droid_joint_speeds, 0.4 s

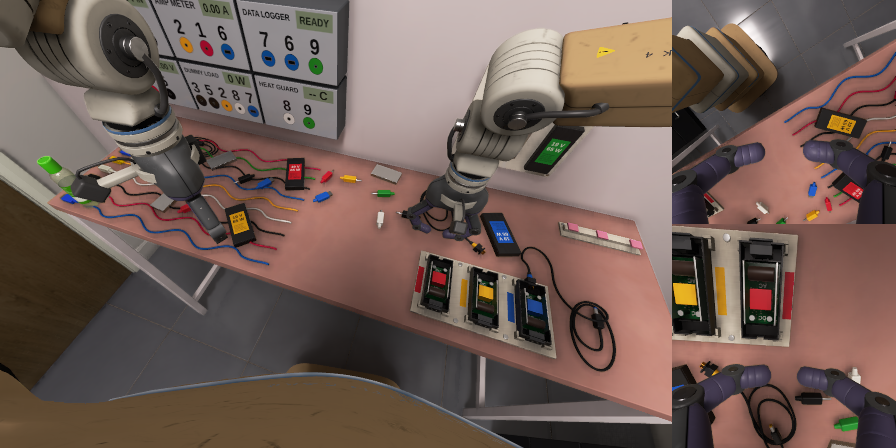R joints 109 9 -117 90 -66 18 89, 408 -136 85, 0 0 -100, 15 99 0, 21, tips 0 -19 130, 0 19 131. L joints 134 35 -111 133 -70 30 56, 289 234 206, 0 0 -100, 64 77 0, 32, tips 0 25 130, 0 -24 131. Torso joints 603. Base. Head 9 54. Camera 89 13 525, 58 9 -81, 16 -99 0

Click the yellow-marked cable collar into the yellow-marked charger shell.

[0.01, 0.05, -0.06, 0.01, 0.04, 0.01, -0.25, 0.83, 0.000, 0.000, 0.000, 0.000, 0.000, 0.000, 0.00, 0.00, 0.00, 0.00, 0.00, 0.00, 0.00, 0.75, 0.000, 0.000, 0.000, 0.000, 0.000, 0.000, 0.000, 0.000, 0.000, 0.000, 0.00, 0.00]
